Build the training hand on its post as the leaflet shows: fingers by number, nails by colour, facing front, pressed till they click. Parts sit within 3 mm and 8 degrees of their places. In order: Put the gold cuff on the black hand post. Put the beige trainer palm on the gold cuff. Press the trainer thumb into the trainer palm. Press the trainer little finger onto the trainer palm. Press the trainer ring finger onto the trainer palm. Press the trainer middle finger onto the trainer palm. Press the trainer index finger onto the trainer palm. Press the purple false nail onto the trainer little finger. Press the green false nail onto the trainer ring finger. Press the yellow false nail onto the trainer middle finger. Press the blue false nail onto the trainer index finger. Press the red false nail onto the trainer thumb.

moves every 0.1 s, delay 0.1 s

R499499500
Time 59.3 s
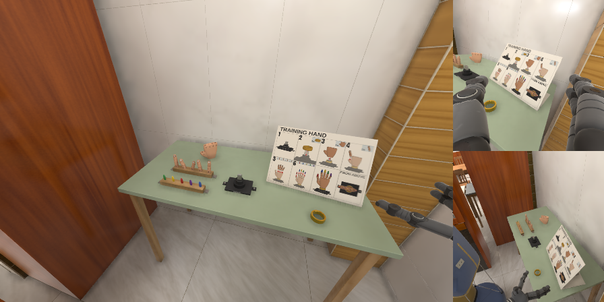C530 R632586334483507598597487518152t500408677i515590678m485590678e649654170 E536530

B499503504
B498510514
B496520528
R496498502 B493529542
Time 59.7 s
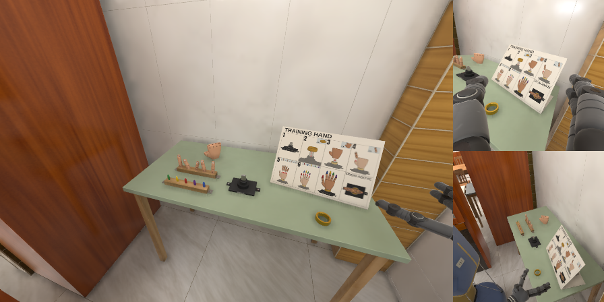C530 R632586334483507598598487518152t500408677i515590678m485590678e648654169 E536530

B490537554
B488544563
B487549570
B486551573
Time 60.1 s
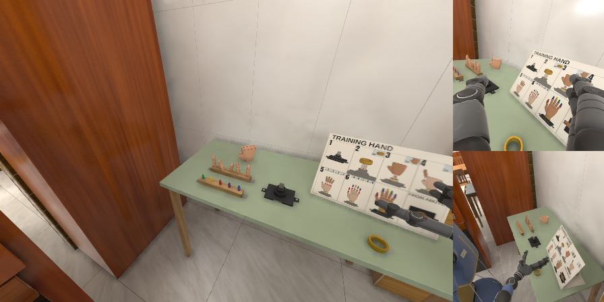C530 R632586334483507598597487518152t500408677i515590678m485590678e650654166 E536530

B486551574
B486549572
B488546566
B490540557
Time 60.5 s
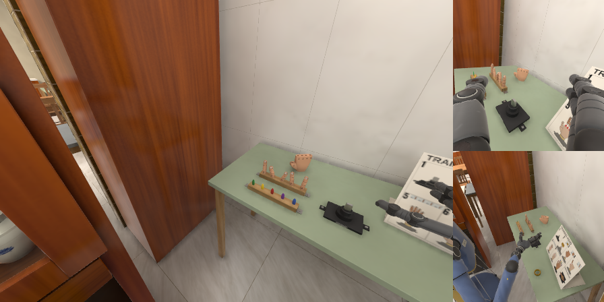C530 R632586333483507598597487518152t500408677i515590678m485590678e650654165 E536530

B492532546
B494523533
B497514519
hold
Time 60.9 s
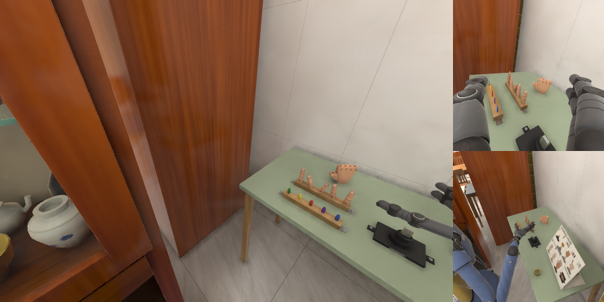C530 R633586333483507598598487518152t500408677i515590678m485590678e650654168 E536530

hold
hold
hold
hold
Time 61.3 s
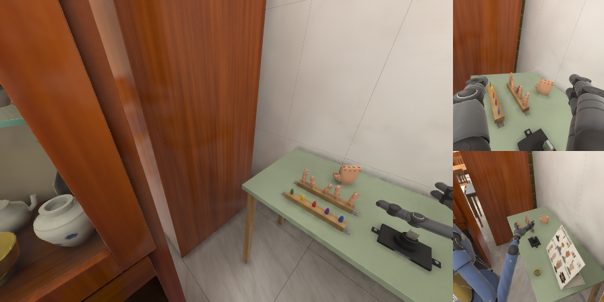C530 R632586334483507598598487518152t500408677i515590678m485590678e649654170 E536530

hold
hold
E494501
E473505
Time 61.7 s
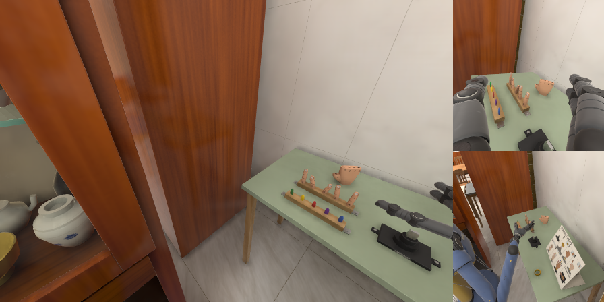C530 R632586334483507598598487518152t500408677i515590678m485590678e649654171 E536530

E442510
E408516
E381520
E367523
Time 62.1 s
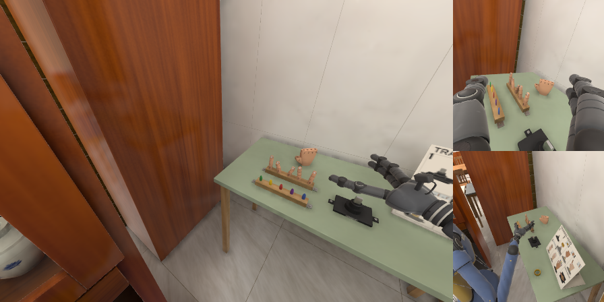C533 R600585364458507590589487543152t500408677i515590678m485590678e659653211 E521533

E367523
E383520
E411515
E447509
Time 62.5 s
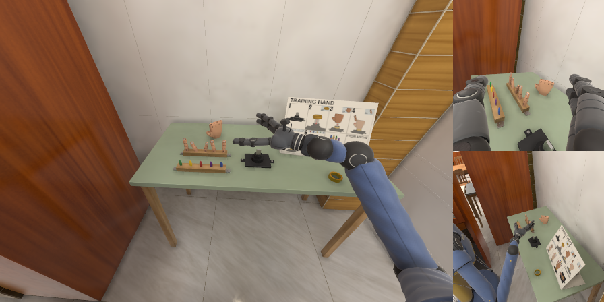C538 R515583397417507555554487583152t500408677i515590678m485590678e645651297 E489538

hold
hold
hold
hold
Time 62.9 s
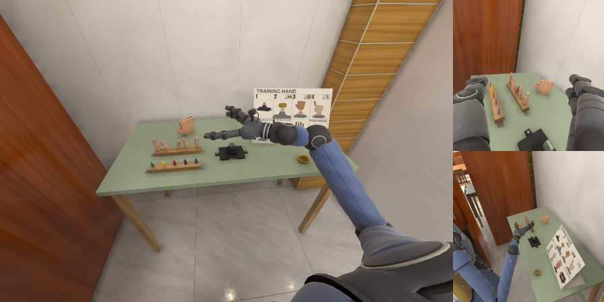C539 R493582398410507544543487590152t500408677i515590678m485590678e635651315 E482539

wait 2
R515503500504496492500t500505500i500495500m500495500
R531507501508492483500t500512500i500488500m500488500e540460502
R541509501510490478500t500511500i500489500m500489500e542452505
R543511501511489476500t500510499i500490499m500490499e543446505
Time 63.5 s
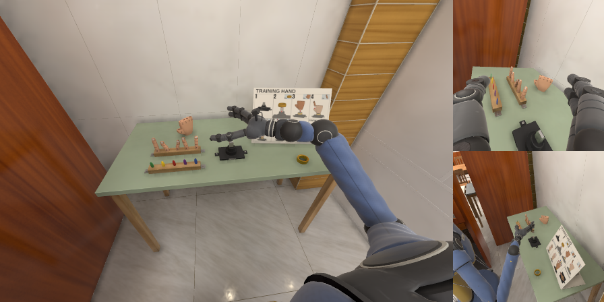C539 R499585398409515539536477591147t500414677i515584679m485584679e643643316 E482539

R545512501512488474500t500507499i500490499m500490499e545437504
R546512501512488473500t500506500i500489500m500489500
R546512501512488472500t500506500i500488500m500488500
R547512502512488472500t500507500i500488500m500488500
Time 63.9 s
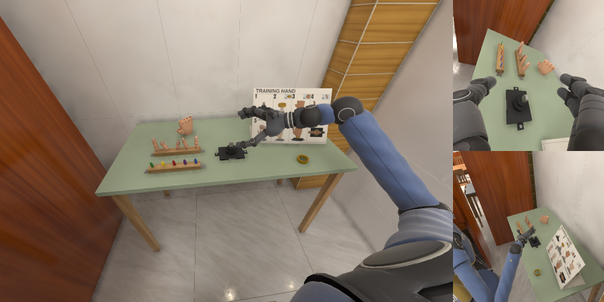C539 R519591399414541530508453588121t500426677i515570678m485570678e660618317 E482539

R547513501511488473500t500508500i500488500m500488500
R546513501511489473500t500508500i500488500m500488500
R545513501512489473500t500508500i500495500m500495500
R545513501512488473500t500509500i500495500m500495500
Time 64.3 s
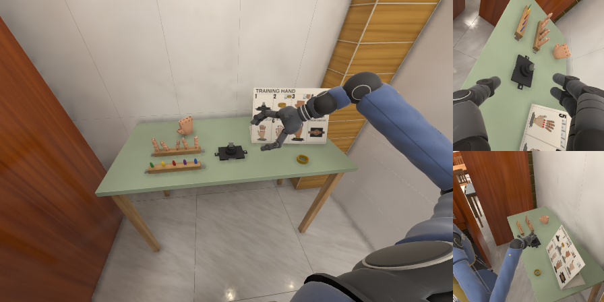C539 R540598400431567527472442576097t500435677i515555678m485555678e672591317 E482539

R544513500511489473500t500509500i500496500m500496500e510457497
R543513500511489473500t500510500e510458494
R543513500512489473500t500503500i500495500m500495500e509463492
R544513500512489473500t500501500i500499500m500499500e507469492
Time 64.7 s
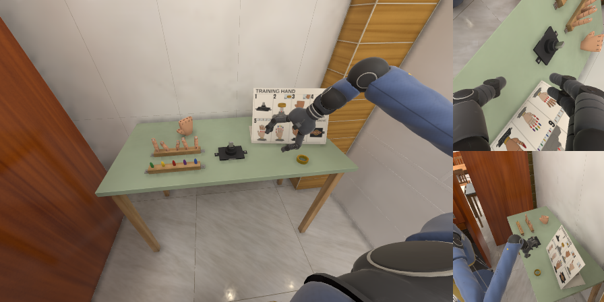C539 R560606401456584530439447558081t500446677i515550678m485550678e678571315 E482539

R545514500512489473500t500505500i500496500m500496500e507475489
R545515500512489473500t500516498i500489499m500489499e509478485
R542516499512490474500t500502500i500501500m500501500
R537515499511491476500
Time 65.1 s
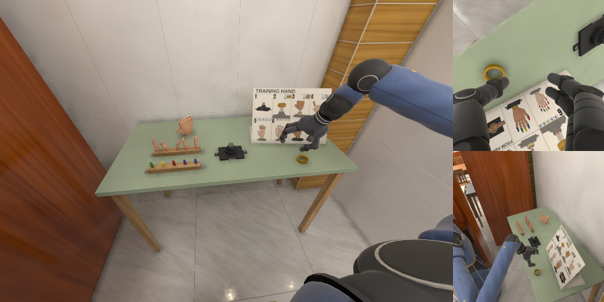C539 R581613402484590541413467537068t500454676i515544678m485544678e681559310 E482539

R529515499508493482500
R521514499505495489500
R511508499503498495500
hold
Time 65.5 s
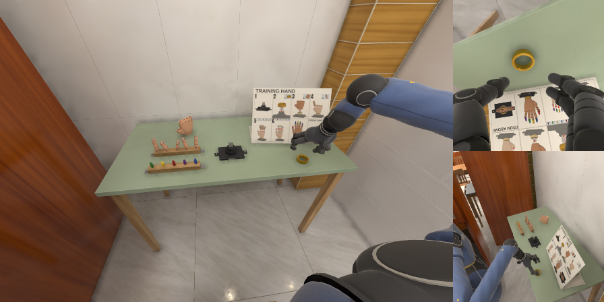C539 R595620402502586551404488524075t500451677i515548678m485548678e684550303 E482539

hold
hold
hold
R498498499
R497497499
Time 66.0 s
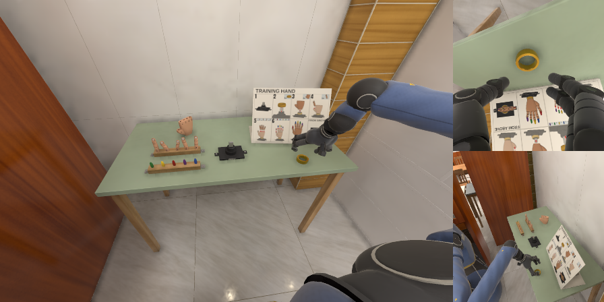C539 R596620402503585552403489524075t500450677i515548678m485548678e684549302 E482539

R496497499
hold
hold
R499500498
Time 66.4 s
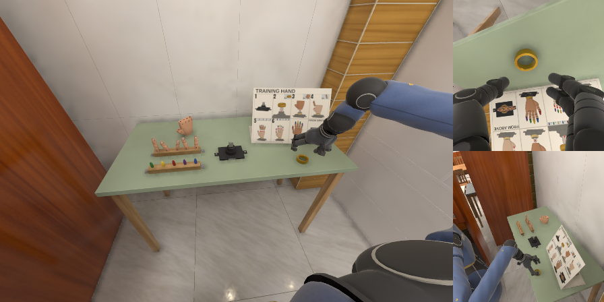C539 R596620402503585552403489524075t500450677i515548678m485548678e684550303 E482539

R500512497
R502524496
R501527497
R500523498
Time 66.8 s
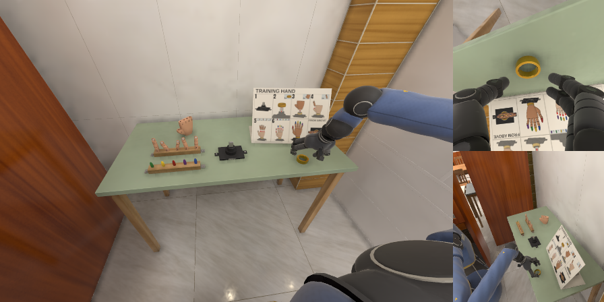C539 R596627401503586552404489524075t500450677i515548678m485548678e684549302 E482539

R499513498
R499503498
hold
hold
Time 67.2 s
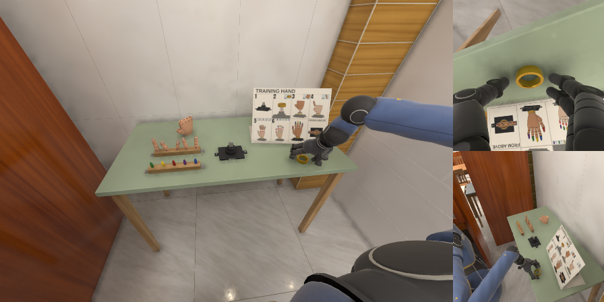C539 R596632401503585552403489524075t500450677i515548678m485548678e684548301 E482539

Rt500504500i500496500m500496500
Rt500512500i500488500m500488500
Rt500512500i500488500m500488500
Rt500512500i500488500m500488500
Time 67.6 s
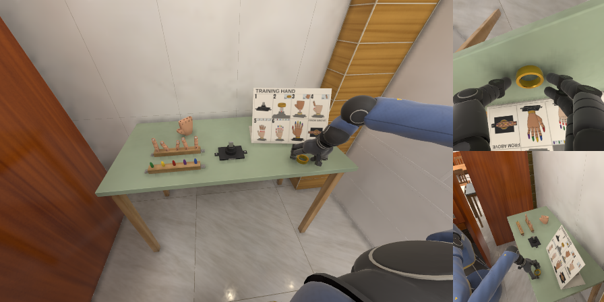C539 R596633401503585552403489524061t500457677i515541678m485541678e684547301 E482539

Rt500501500i500499500m500499500
Rt500503499i500497499m500498499
Rt500506498i500495499m500497499
Rt500509498i500493499m500494499
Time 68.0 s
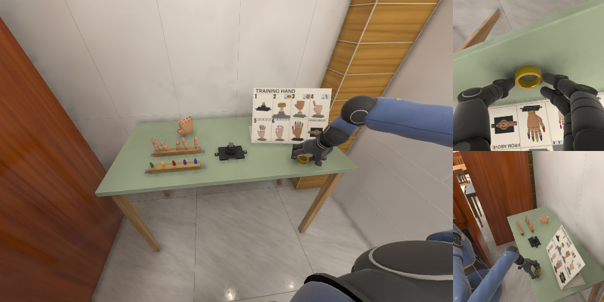C539 R596633401503585552403489524050t500463676i515536678m485535678e684547301 E482539

hold
Rt500508499i500491499m500496500
Ri500490498m500497500
Ri500489498m500497500
Rt500508499i500488498
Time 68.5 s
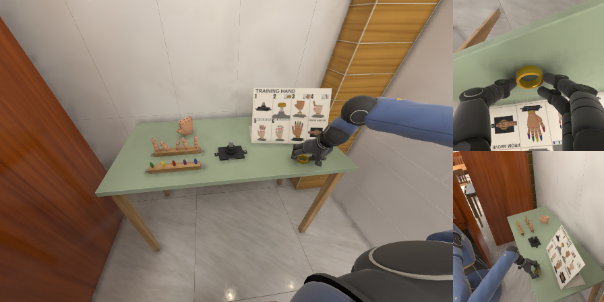C539 R596633401503585552403489524044t500466676i515537678m485529677e684547301 E482539

R498497500m500498500
R494488500
R490479501
R489482501500499499500
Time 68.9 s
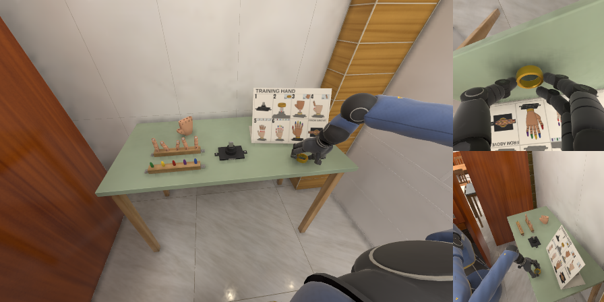C539 R595630401503585552404489524043t500466677i515537679m485526677e684549302 E482539

R491491500
R493496500501499500500
R494496500501499500500
R493496499500499500500
